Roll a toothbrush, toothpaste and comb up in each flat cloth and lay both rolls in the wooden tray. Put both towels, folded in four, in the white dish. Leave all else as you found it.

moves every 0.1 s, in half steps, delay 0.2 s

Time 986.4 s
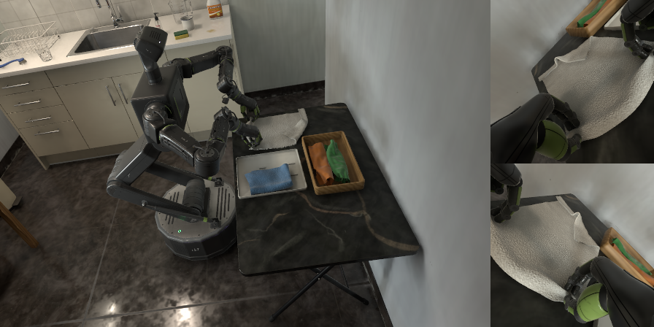C541 R471754569501600500598499521003t515539622i523557624m507557624r490540563l479539556e435702487 L469753620500600500402500517004t516461622i523443624m506442623r490460564l479460558e440699701

Rt500498501r500500497l500500498 Lt500498500i499502500m500501500r500500497l500500498
Rt500502500i500498500m499498500r500501498l500501499 Lt500494498i499504499m500503499r500500497l500499498
Rt501509497i499494498m499495498l500501499 Lt501491497i499506498m500505498l500499498
Rt501511497i499493498r499501498l500501499 Lt501490497r500499497l500499498
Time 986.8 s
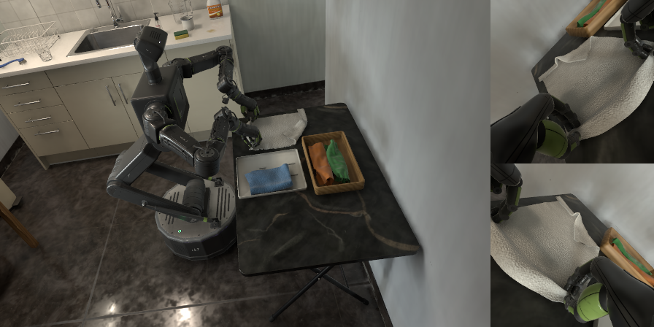C541 R471753569501600500598499521005t515538623i523557625m507557624r490540560l479539554e435702487 L469752620500600500402500517004t516462623i523443625m506442624r490460560l479461555e440699701

Rm500495498l500501498 Li499506498m500505498l500499498
Ll500499498
Rt501510496i499493498m500495498r500501499 Lr499499499
Rr500501499l500501499 Lt501490497i499507498m500506498
Rm500494498 Lr499499499
R497502497r500501499 Lr500498499
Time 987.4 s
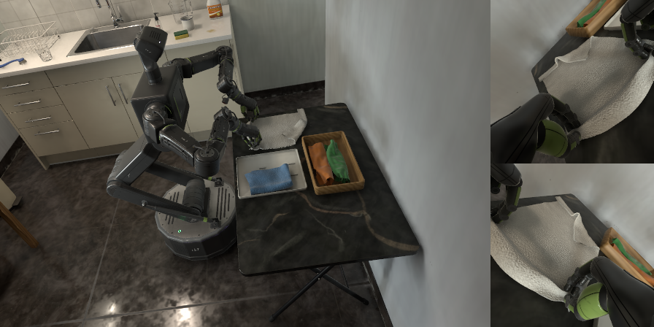C541 R471753569501600500598499521001t516540623i524556625m506555624r490542556l478542551e435702487 L469752620500600500402500517002t516461623i524444625m507444624r490458556l478458551e440699701

Lt500489496i499507497
Rr500501499 L499500499m499506497
hold
Li498507498
hold
R497498500 L497496500
R496488499499502501500 L499486501500498500500
R497478497t501511497i499493498 L501476501m500506498
R499468499500502500500 L500468500499498499500
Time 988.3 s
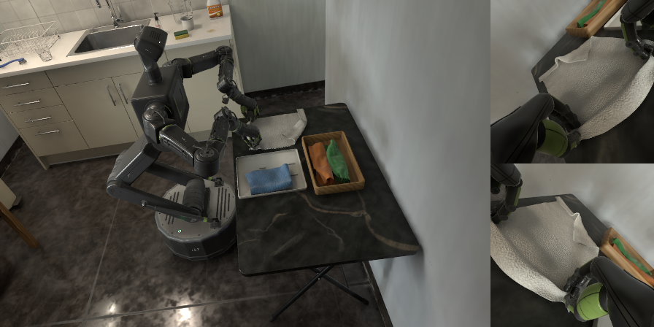C541 R471753569501600500598499521000t516540622i524556625m507555624r490543556l478542551e435702487 L469752620500600500402500517002t516461623i523444625m506444624r490457556l478458551e440699701

R499464499 L500464500i499508497e503474497
R499460499500502500500t501512496i498492497m499494497 L501462501500498500500t501488496
R501456499 L504456501m500506497
R500454500i498491497 L506452500
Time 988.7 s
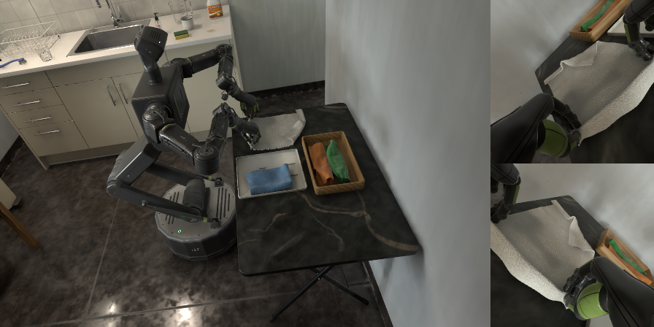C541 R471747569500600500598500519000t516540623i524556625m507555624r490543556l478542551e436698487 L470745620500600500401500516002t516461623i524445625m506444625r490457556l478458551e441694701

R503448500e503466497 L506448500500498500500
R503444500 L506444500
R503442500500502500500 L506442500
R501442499 L504442498
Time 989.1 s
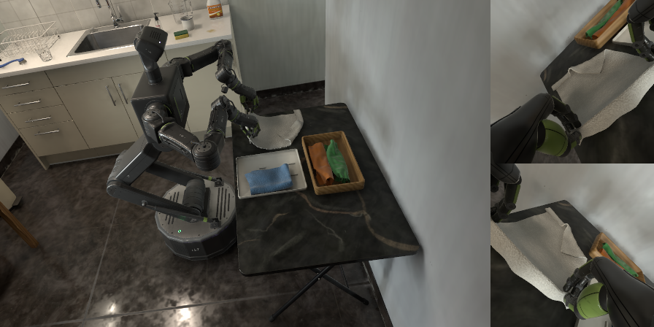C541 R472736569500600500598500519000t516541623i524555626m506555624r490543556l478542551e436692487 L471735620500600500401500515002t517461623i524445625m507445624r490457556l478458551e441688700

R501440499 L503440500500498500500
R501440499 L503440500
R499440499 L500440500
R499440499 L500440500
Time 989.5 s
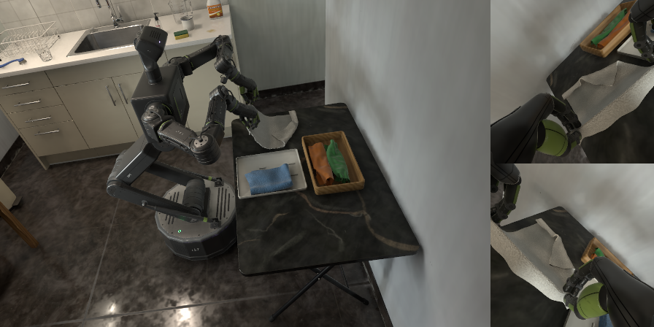C541 R472723568500600500598500518000t516540623i524555626m506555624r490543556l478542551e437686488 L472722619500600500401500514002t517461623i524445625m507445624r490457556l478458551e442682699

R499440499 L500440500e497464494
R499440499 L499438501
R499436499e499464507 L497436500
R499434499e497462506 L499436499
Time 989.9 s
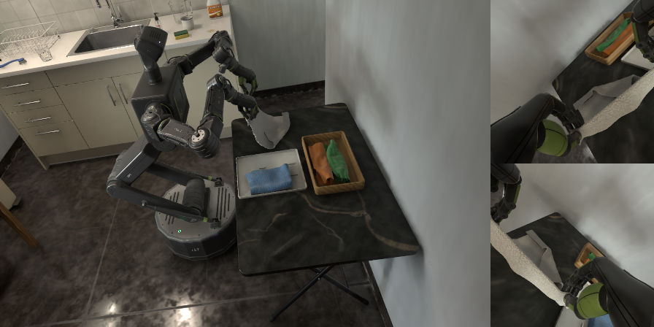C541 R472711568500600500598500518000t516540623i524555626m506555624r490543556l478542551e437680489 L473710619500600500401500514002t517461623i524445625m507445624r490457556l478458551e441675698

R497436500 L499436501
R497440500 L499438501
R499440499 L499440501
R497442497 L499442499
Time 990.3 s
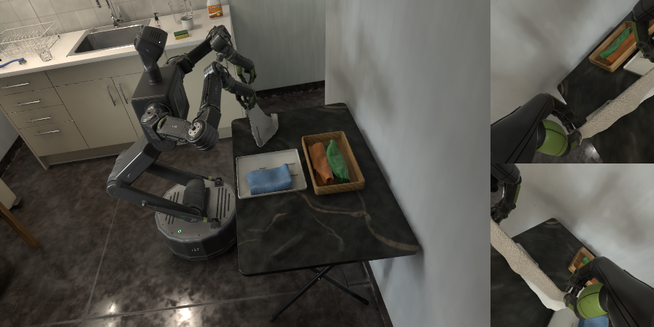C541 R472697568500600500598500518000t516540623i524555626m506555624r490543556l478542551e437672491 L473696619500600500401500514002t517461623i524445625m507445624r490457556l478458551e441668696

R496446499 L497446500
R496448499 L497450500
R496450499 L496450502
R493452499e492470506 L493452502e488466492
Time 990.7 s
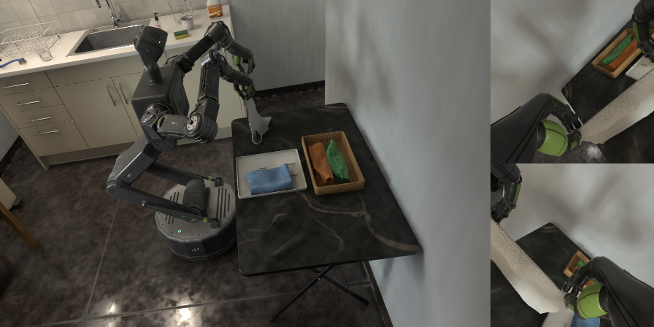C541 R472685568500600500598500518000t516540623i524555626m506555624r490543556l478542551e437666493 L472684619500600500401500514002t517461623i524445625m507445624r490457556l478458551e440663694

R490454499e483462503 L492452500e481458496
R487454499e482462502 L489454500e480460495
R487456499e487470505 L486456500
R487458499e489474506 L486458500
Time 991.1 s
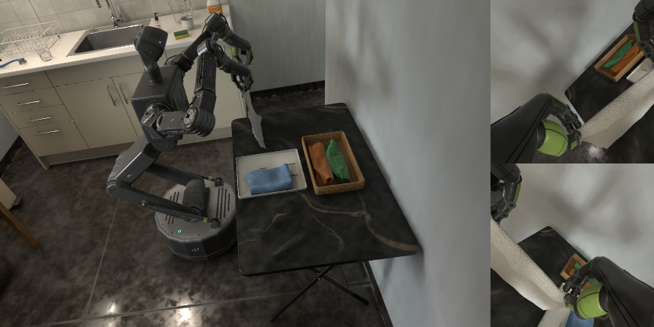C541 R471675568500600500598500518000t516540623i525555626m506555624r490543556l478542551e434659494 L471674619500600500401500514002t517461623i524445625m507445624r490457556l478458551e437655693

R487460499e483470503 L489460500e481468493
R486462500e482468502 L486460500e476462496
R486468500 L486468500
R492482500 L492484500
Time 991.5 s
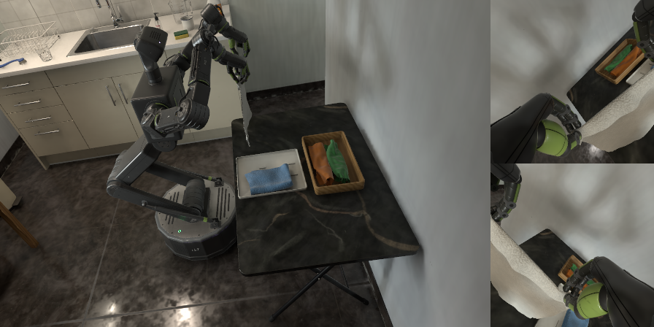C541 R469666567500600500598500518000t516540623i525555626m506555624r490543556l478542551e431652496 L469665619500600500401500514002t517461623i524445625m507445624r490457556l478458551e433648691

L499496501
hold
hold
hold
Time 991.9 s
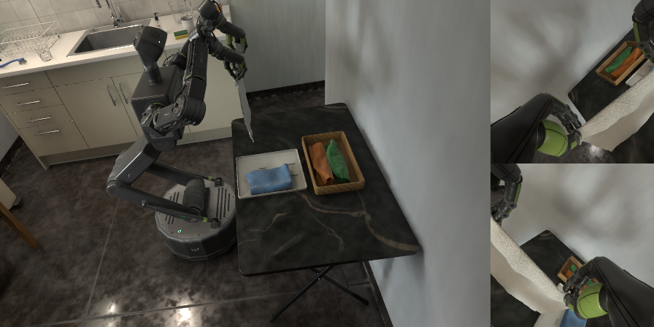C541 R467663568500600500598500518000t516540623i524555626m506555624r490543556l478542551e431651496 L467662619500600500401500514002t517461623i524445625m507445624r490457556l478458551e432647691

hold
hold
hold
hold
